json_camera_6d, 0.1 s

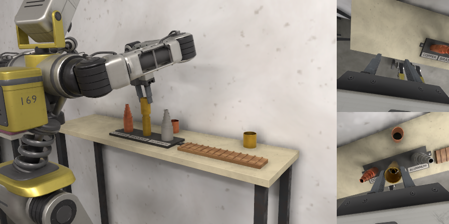R -94 -50 1273, 18 91 36, 73 12 -67, 41. L -403 -104 1423, 15 92 35, 78 11 -61, 62. Base. Camera 393, -4 -97 -22
{"right": {"position": [-0.094, -0.050, 1.273], "rotation": [0.662, -0.387, 0.642, 0.727, 0.123, -0.675], "gripper": 0.041}, "left": {"position": [-0.403, -0.104, 1.423], "rotation": [0.607, -0.366, 0.706, 0.781, 0.112, -0.614], "gripper": 0.062}, "base": [0.000, 0.000, 0.000]}

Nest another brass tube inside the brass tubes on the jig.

{"right": {"position": [-0.093, -0.037, 1.276], "rotation": [0.661, -0.387, 0.643, 0.728, 0.124, -0.674], "gripper": 0.001}, "left": {"position": [-0.403, -0.104, 1.423], "rotation": [0.607, -0.366, 0.706, 0.781, 0.112, -0.614], "gripper": 0.062}, "base": [0.000, 0.000, 0.000]}
